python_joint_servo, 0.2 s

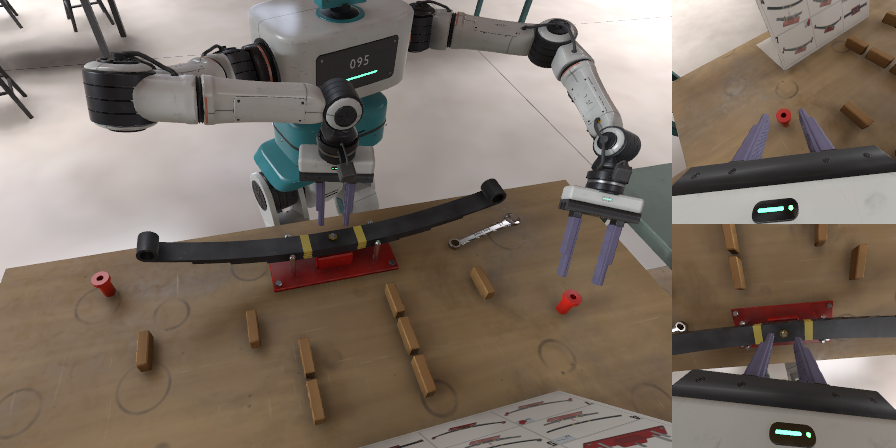R joints 125 47 -112 126 -69 81 105, 344 -181 142, 0 -1 -100, -53 -85 1, 38. L joints 96 41 -109 70 -55 38 -38, 686 181 94, 47 -53 -71, -76 -65 0, 54. Torso joints 346. Base. Camera 795 -484 743, -54 37 -75, 54 84 3
right.servo_j([2.182, 0.823, -1.960, 2.202, -1.198, 1.414, 1.824])
right.gripper.move(0.038)
left.servo_j([1.668, 0.724, -1.896, 1.219, -0.954, 0.656, -0.657])
left.gripper.move(0.054)
torso.move(0.346)
base.move(0.000, 0.000, 0.000)

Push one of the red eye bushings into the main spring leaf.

right.servo_j([2.181, 0.823, -1.960, 2.201, -1.198, 1.414, 1.823])
left.servo_j([1.638, 0.694, -1.885, 1.178, -0.947, 0.650, -0.676])
